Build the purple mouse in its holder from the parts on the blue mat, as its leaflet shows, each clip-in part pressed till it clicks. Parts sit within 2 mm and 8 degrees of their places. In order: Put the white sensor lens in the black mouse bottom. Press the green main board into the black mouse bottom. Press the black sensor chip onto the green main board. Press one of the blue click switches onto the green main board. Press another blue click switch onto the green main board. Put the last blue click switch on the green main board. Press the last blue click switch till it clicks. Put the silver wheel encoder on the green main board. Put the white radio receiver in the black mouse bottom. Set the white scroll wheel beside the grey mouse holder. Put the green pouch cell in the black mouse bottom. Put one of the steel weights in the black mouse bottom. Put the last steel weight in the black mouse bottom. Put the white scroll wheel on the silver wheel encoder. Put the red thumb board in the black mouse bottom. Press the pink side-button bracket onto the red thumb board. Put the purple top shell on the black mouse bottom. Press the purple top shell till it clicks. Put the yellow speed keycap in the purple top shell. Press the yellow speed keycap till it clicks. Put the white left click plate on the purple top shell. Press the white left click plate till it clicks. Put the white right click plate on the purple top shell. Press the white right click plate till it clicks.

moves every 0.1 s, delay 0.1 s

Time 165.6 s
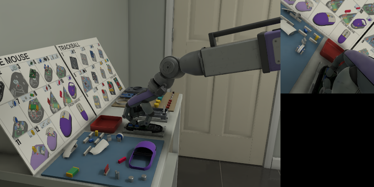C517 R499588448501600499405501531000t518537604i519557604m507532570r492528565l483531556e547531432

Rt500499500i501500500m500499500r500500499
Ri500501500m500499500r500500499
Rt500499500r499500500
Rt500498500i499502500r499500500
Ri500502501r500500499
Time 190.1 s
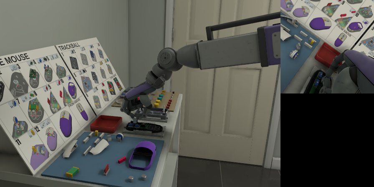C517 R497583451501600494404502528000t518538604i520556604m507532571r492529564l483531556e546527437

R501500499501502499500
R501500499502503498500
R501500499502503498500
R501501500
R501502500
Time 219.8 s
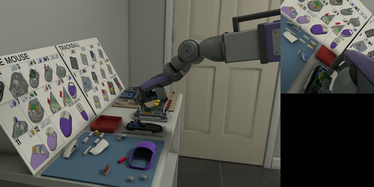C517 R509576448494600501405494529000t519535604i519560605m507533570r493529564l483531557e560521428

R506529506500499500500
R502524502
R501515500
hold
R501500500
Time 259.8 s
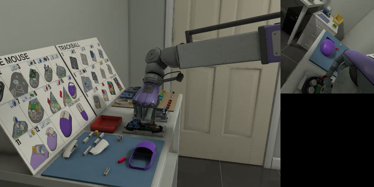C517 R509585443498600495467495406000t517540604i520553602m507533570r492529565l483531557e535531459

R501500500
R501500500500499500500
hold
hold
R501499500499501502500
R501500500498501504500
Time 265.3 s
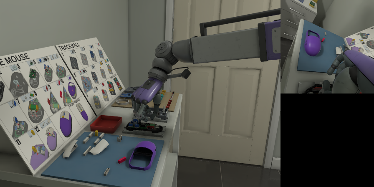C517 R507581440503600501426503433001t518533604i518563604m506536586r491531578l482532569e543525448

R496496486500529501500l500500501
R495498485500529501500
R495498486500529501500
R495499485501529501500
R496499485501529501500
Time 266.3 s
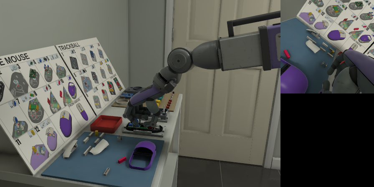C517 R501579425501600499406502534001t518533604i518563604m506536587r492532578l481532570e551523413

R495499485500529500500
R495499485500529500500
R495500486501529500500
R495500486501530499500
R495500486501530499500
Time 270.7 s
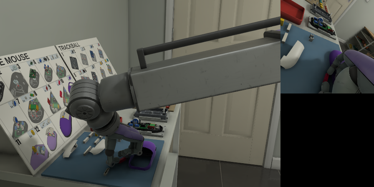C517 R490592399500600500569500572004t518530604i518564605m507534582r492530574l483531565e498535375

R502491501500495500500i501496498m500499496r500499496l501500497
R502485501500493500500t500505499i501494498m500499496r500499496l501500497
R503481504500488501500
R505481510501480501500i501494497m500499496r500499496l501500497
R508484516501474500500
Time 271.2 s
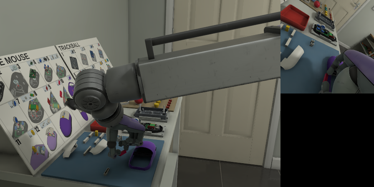C517 R490585400500600500557500582002t518531605i518564605m507532576r492529569l483530560e501531375

R511490520501472500500t500505497m500500497r500500496
R512494523501472501500m500500498l500501499
R512497524501472502500
R512499524501472502500m500501498r500500497
R512499524501472501500
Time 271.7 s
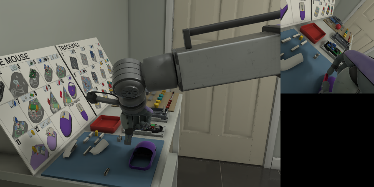C517 R495582411499600501509499600002t518531604i518564605m507531572r492529565l483531557e519526380

R512499524501472501500
R512499524501471502500
R512500524501471502500
R512500524500472502500
R512500524500472502500
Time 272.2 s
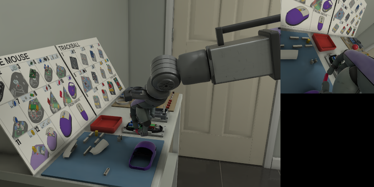C517 R501582423497600501459498591002t518531604i518564605m507532571r492529564l483531557e539526393

R512499525500472502500
R512499525500472502500
R512499525499472501500
R512500525499472501500
R512501525499472502500
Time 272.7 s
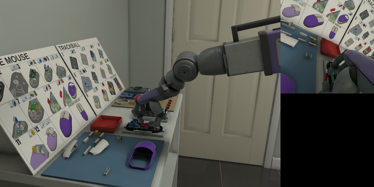C517 R506582435496600498419498559002t518531604i518564605m507532571r492529564l483531557e554526411

R511503523500474502500
R508505518500481502500
R505507512499489501500
hold
Rt500503499i501495498m500500499
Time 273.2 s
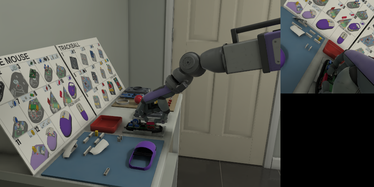C517 R510584444495600496404496528002t518531604i518564605m507532571r492529564l483531557e561529429

R501499500i501496498m500501500
Rt500501499m500500502r499501500l501500503
Ri500497498m500500505r499501502l501500504
R500500500499502498500m500500505r499501503l501500505
R500500499497504496500m500501504r500500503l500500504
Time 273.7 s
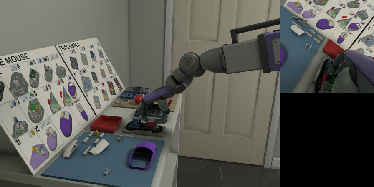C517 R510584444495600496404496529002t518531604i518564605m507532574r492529567l483531559e561529429

R499500499497504495500
R499500499497504496500
R500501500498502497500m500500502l501500502
R501501500
R501501500
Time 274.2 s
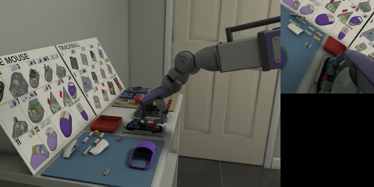C517 R510585444501600491406504534002t518531604i518564605m507533577r492529570l483531562e557528430

hold
R502500500
R503500500500500501500
R503500500501500504500
R502500500502499506500
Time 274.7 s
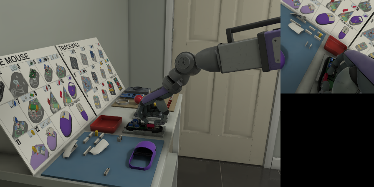C517 R510586444500600491406503534002t518531604i518564605m507533578r492529570l483531562e558528430

R502500500502499507500
R501501500501500506500
hold
hold
hold
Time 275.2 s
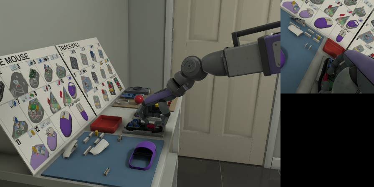C517 R510586444492599493406494533002t518531604i518564605m507533578r492529570l483531562e562531429

R501499501
R501499503500499501500
R501501503
R501502501
R501503500
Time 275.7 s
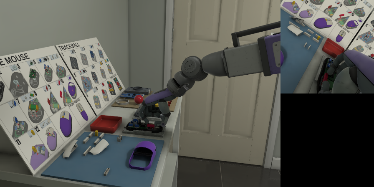C517 R510586444491599493406494533002t518531604i518564604m507533578r492529570l483531562e562531429

R501505500t500502499i501496499
R501505500m500500499
R500506500t500503499i501495498m500500498r500500497l501500499
R500500500500500500500m500500497l501500498
Rm500500496r500500496l501500498
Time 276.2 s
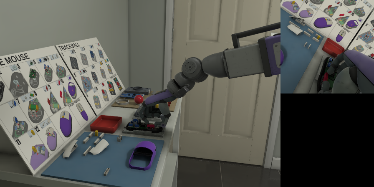C517 R510587444490599494406493533002t518531604i518564604m507533577r492529569l483531561e562532430

Rr499500496l500500498
R501500500m500500497
hold
Rt500504498r500500497l501500500
Rt500502499i500497499r500500498l501500500
Rt500501500i500499500m500500501r500500501l500500501
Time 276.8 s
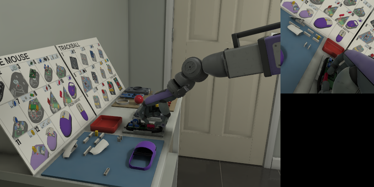C517 R510587444490599494406493533002t518531604i518564604m507533572r492529566l483531558e563532429

Rt500499500i500501500r500500501l500500501
hold
Rt500498500i500502500
hold
R501499500i500502501
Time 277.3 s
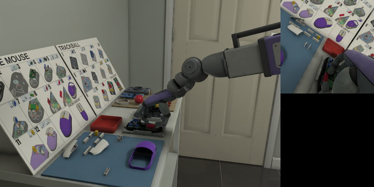C517 R510587444491599494406493533005t518529604i518565604m507533573r492529567l482531559e563532429

R501496500
R501494500
R501491500m500501504r500500503l500500502
R500491500m500502508r499501507l500501505
R500494500m499502508l500501505
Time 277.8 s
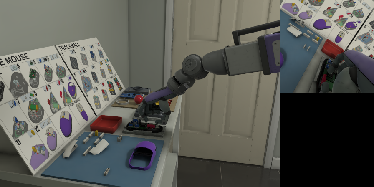C517 R510584444491599494406493533006t518529604i518567604m507534575r492529569l482531560e563530429

Ri499500501m499502507r499502507l500501507
Rm500501506l500501506
Rr500501503l500501503
R500496496501500499500t499497500i499502500l500501502
R499487486504500497500t499494501i499506500m500501502r500500501l500500502
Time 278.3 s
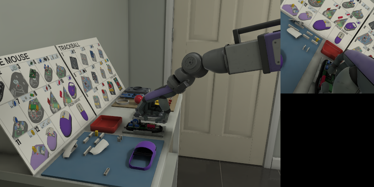C517 R510583444491599494406493533008t518528604i518567605m507536585r491531577l482532568e563529429

R497480474508500496500t499492502i499509500
R494482462510500495500t499490502i499510500
R492489453511500494500t498489505i498510506l500500501
R492496448511499494500t498490508i498510510
R493503450511499494500
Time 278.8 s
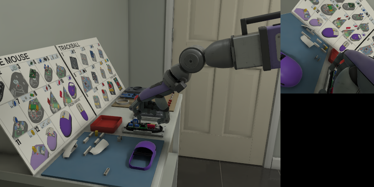C517 R507576427500600510405497532029t516514609i515581610m507536587r491531578l482532570e559522411

R494509458510499494500
R495512468508500496500t500499501
R496512478505500497500
R498510486503499498500
R500506494
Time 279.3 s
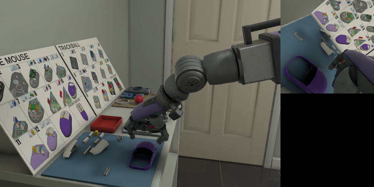C517 R504582409508597524405500531037t515510614i514586616m507536587r491531578l482532570e553525389

hold
R501499501500500500500
hold
hold
R500504498500501500500
R499508496
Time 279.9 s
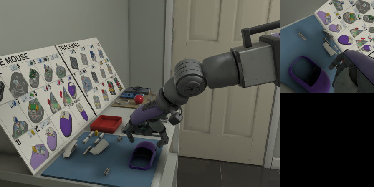C517 R504583408508596525405500530037t515510614i514586616m507536587r491531578l482532570e552527387

R500510497500501500500
R501510500
R501508501
R501505501
R501503500
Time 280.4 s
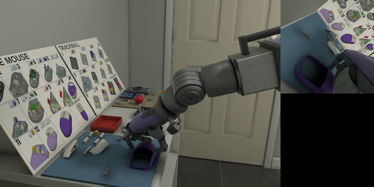C517 R504588407508596525405500532037t515510614i514586616m507536587r491531578l482532570e551531386

R501502500
R501501501
hold
hold
Rm499500500
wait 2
Rt500503495i500497495
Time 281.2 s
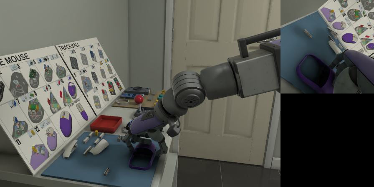C517 R504589407508596525405500532037t515510614i514586616m506536587r491531578l482532570e551532386

Rt501505493i501495493
Rt501505494i501495493
Rt501505496i501495494
Rt500501500i500499500
Rt499504500i500495501m501499499r500500498l501500500
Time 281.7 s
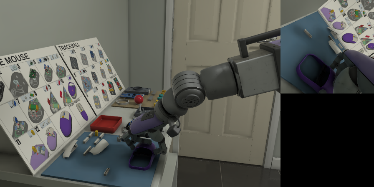C517 R504589407508596525405500532028t516516607i516581607m506536586r491531578l482532570e551532386

Rt499509499i501489500m501498496r500499496l501500497
Rt500513498i502485497l502499496
Rt501512498m500498496r500499496l502499496
Rt502513497i502487496m500498496r500499496l502500496
R501497500500501500500m500499496r500499496l501499496
R501493501500503500500i502488496m500499496r500499496l501499496
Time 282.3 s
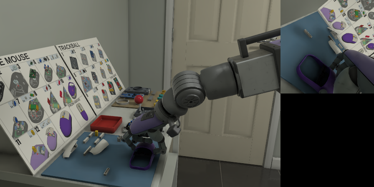C517 R504589407508596525405500532024t515517608i516578608m507533581r491530574l484531564e551532386

R501487501500506500500m500499496r500499496l500499496
R500480501499509500500m500499496r500499496
R500475506499515500500m500499496r500499496
R501472515500523500500m500499496r500500496l500501499
R502477523500528500500
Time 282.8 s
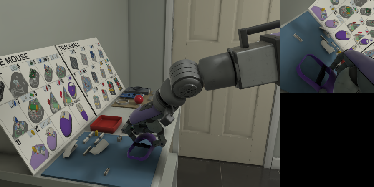C517 R504581408512597523411500545022t516517608i516577608m507532574r492528569l483530559e549525384

R502485531500530500500m500501498r500500496l500501499
R502493537500530500500
R503497539500530500500m500501498r500500497
R504499538500530500500
R504500539500531500500
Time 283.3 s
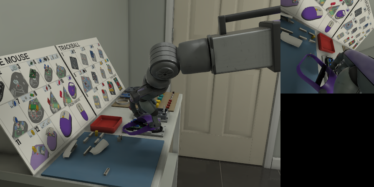C517 R505574423521597513446501584023t516517608i516577608m507532571r492528565l483531557e537520392

R503500539500530500500
R503500539500530500500
R503505537500530500500
R503512533501530500500
R503518524501525500500
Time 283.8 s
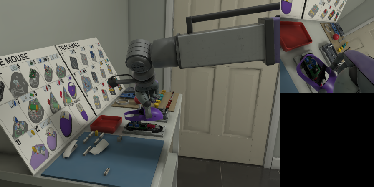C517 R507575443524597499498502600023t516517608i516577608m507533570r492528565l483531557e523521409

R502519512500516500500
R502515504500509500500
hold
hold
hold
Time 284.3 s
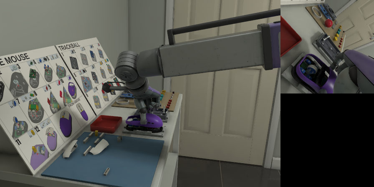C517 R507584449522597493526501597023t516517608i516578608m507533570r492528565l483531557e516528417

hold
R501500500
R500501500501499499500
R500502500
R501502500
R502502500
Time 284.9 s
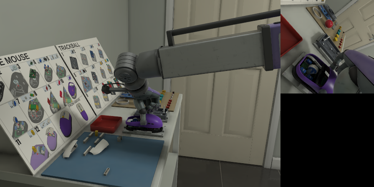C517 R507584449523597494525500597024t516517608i516579608m507533570r492528565l483531557e516529416

R501502500
R501502501
R501502501
hold
R501501500
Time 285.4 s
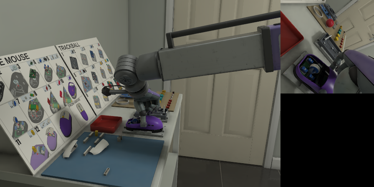C517 R507586449523597494525500597025t516516608i516579608m507533570r492528565l483531557e516531417

hold
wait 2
R501503500
R501505500
R502507500
R502509500
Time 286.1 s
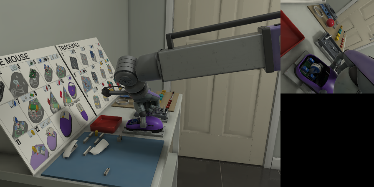C517 R507586449523597494525500597025t515516607i516580608m507533570r492528565l483531556e515531417

R502511501
R502512501
R501513501
R501515501
R500500501
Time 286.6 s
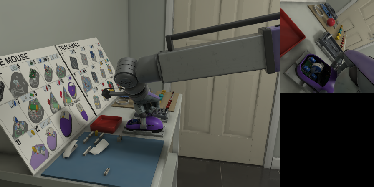C517 R507587449523597495525499597026t515516607i516580607m507533570r492528565l483531557e515532417

R501500501
hold
hold
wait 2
R502501500
R502500500
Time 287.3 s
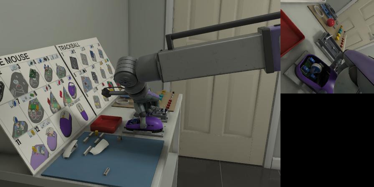C517 R507587449523597494525500597026t515515608i516580607m507533570r492528565l483531556e515531417

hold
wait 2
R501504500
R501506500
R501508500
R502510501
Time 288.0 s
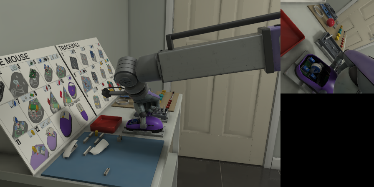C517 R507587449523597494525500597026t515515607i516580607m507533570r492528565l483531556e515532417

R502512501
R502514501
R501516500
R501518500
R500501501
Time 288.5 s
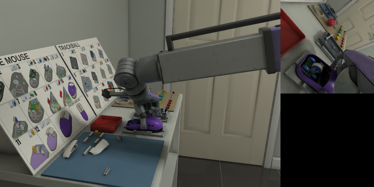C517 R507587449523597495525499597026t515515607i516580607m507533570r492528565l483531556e515533417

hold
R501502501
hold
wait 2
R502502500
R502500500
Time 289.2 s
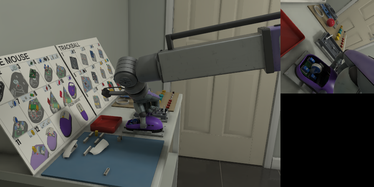C517 R507587449523597494525500597026t515515608i516580607m507533570r492528565l483531556e515532417

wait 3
Rt500507499i501493499r500500499
Rt499500500i500499500r500500501
Rt500499501i500500501r499500500
Rt500499502i500501502r500500499
Ri500501503r500500499
Rt500499503i499501503
Rt500498505i499502504
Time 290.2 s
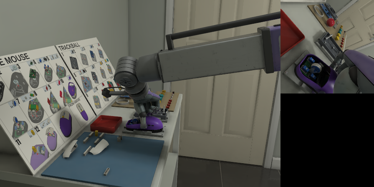C517 R507587449523597494525500597029t515513610i516582610m507533570r492528566l483531557e516531417

Rt500498505i499501504
Ri500501503
Rt500500499m500500505r500500503l500500503
R501498500t500500498i501501500m500501511r500501506l500500505
R501495500m500502511l500501510
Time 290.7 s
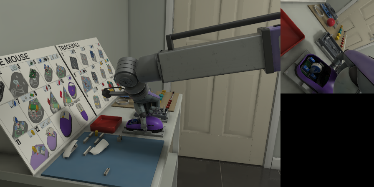C517 R507587449523597494525500597032t515511614i515584615m507532573r492528567l483531558e516532417

R501492501t500499499m500503509r500500505l500500505
R501490501m500503506r500501503
R501492500m500502504r500501503l500500502
R501495500m499501503r500501503
Rr499501503l500501506
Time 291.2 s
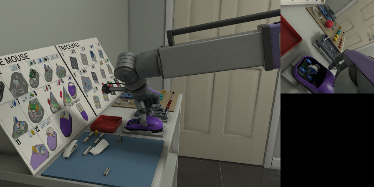C517 R507584449523597494525500597035t515511613i516585614m507536585r492530575l483531565e516529417

Rm500500501
Rr500501501l500501502
R501496500l500501502
R501491500
R502489500500496502500
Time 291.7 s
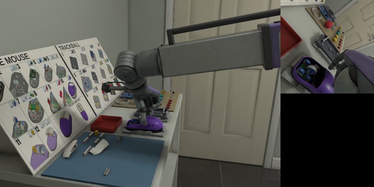C517 R507582449523597494525500597035t515511613i516585614m506536587r491531578l482532570e516528417

R502491500501489504500
R502494500501484505500
R501495500502482505500
R502496500502481506500
R502496500502481506500
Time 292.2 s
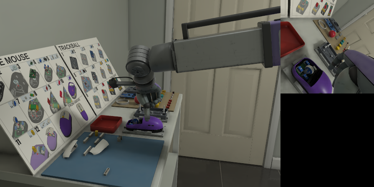C517 R507579449517598501501499600035t515510613i516585614m506536587r492531578l482532570e524524414

R502495500501482506500
R502495500501482506500
R502496500502482507500
R502496500502482507500
R502495500501482506500
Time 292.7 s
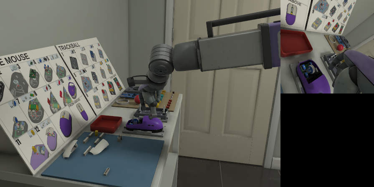C517 R507577449505600508468494595035t515510613i516585614m506536587r492531578l482532570e538523412

R502495501501482506500
R502496501502482506500
R502496500502482506500
R502495501501482506500
R502496501501481506500
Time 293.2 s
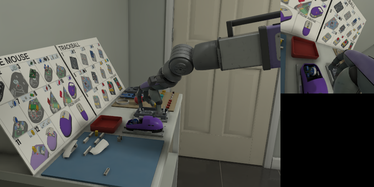C517 R507575449493599510440487579035t515510613i516585614m506536587r492531578l482532570e552523414

R502496501501481506500
R502496501501482506500
R502496501501482506500
R501496501501482507500
R501496501501482506500
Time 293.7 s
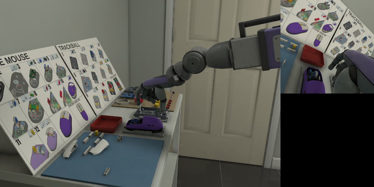C517 R507573449479598508419479554035t515510613i516585614m506536587r492531578l482532570e562524421

R502496502501482506500
R502496502501481506500
R501496501501481506500
R500497501500485505500
hold
